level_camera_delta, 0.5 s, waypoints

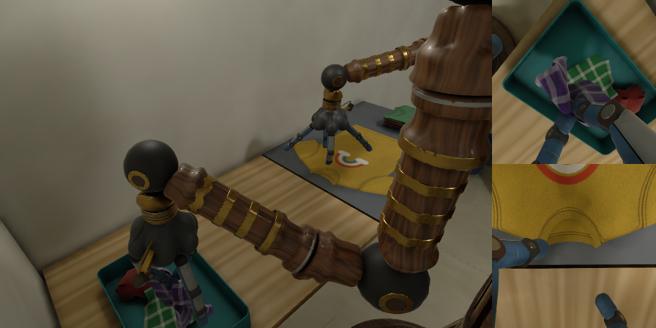R 248 655 996, -1 100 1, -11 1 -99, 88, tips 0 -53 179, 146 0 157, 0 54 179, -146 0 157. L -196 554 416, -10 99 3, -78 -6 -62, 0, tips 0 9 181, 115 0 177, 0 -10 181, -116 0 177. Base. Camera 778, -4 57 82, 100 8 0

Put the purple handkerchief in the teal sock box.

R500500500500500500501t500500500i500500500m500500499r501500500 L437522443497499498500t500464473i500500500m500548458r499500500 B500500500
